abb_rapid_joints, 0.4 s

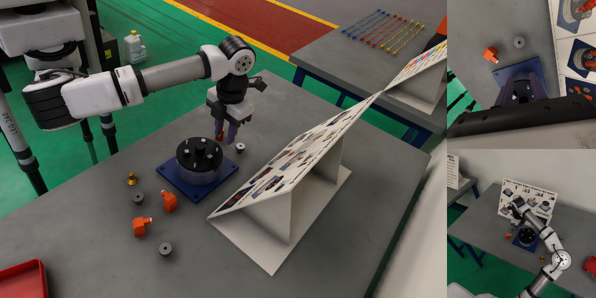R joints 25 114 -79 90 -66 99 -20, 707 214 949, 1 1 -100, 100 -2 1, 34. Torso joints 466. Base. Camera 1065 -232 1467, -44 55 -71, 70 70 12
MoveAbsJ [25.0,113.9,-79.5,90.1,-66.2,99.0,-19.6], vmax, fine, tool0;
g_MoveTo 33.7;
Set_torso [466.2];
Set_base [0.0,0.0,0.0];

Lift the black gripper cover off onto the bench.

MoveAbsJ [33.1,116.3,-76.5,93.4,-62.7,100.3,-6.0], vmax, fine, tool0;
Set_torso [465.2];
Set_base [0.0,0.1,0.0];
